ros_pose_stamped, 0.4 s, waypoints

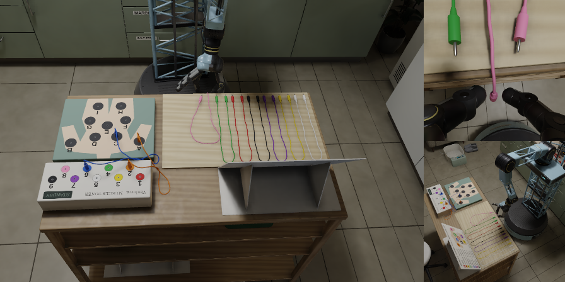R 548 27 767, 44 -15 -89, -26 -97 4, 20, tips 0 -23 176, 30 124 157, 0 20 178, -30 125 157. Base. Camera 1691 -246 1970, -58 16 -80, 19 98 6
pose: {position: {x: 0.5483, y: 0.0269, z: 0.7670}, orientation: {x: 0.964, y: -0.123, z: 0.232, w: 0.048}}
gripper: {position: 0.0201}
thumb: {thumb_x: 0.0000, thumb_y: -0.0229, thumb_z: 0.1760}
index: {index_x: 0.0303, index_y: 0.1243, index_z: 0.1572}
middle: {middle_x: 0.0000, middle_y: 0.0205, middle_z: 0.1783}
ring: {ring_x: -0.0303, ring_y: 0.1248, ring_z: 0.1568}
base: {forward: 0.0000, left: 0.0000, turn_left: 0.000}

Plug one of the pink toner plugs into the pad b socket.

pose: {position: {x: 0.5506, y: 0.0252, z: 0.7621}, orientation: {x: 0.963, y: -0.122, z: 0.234, w: 0.046}}
thumb: {thumb_x: 0.0000, thumb_y: -0.0227, thumb_z: 0.1761}
index: {index_x: 0.0303, index_y: 0.1244, index_z: 0.1571}
middle: {middle_x: 0.0000, middle_y: 0.0204, middle_z: 0.1783}
ring: {ring_x: -0.0303, ring_y: 0.1253, ring_z: 0.1567}
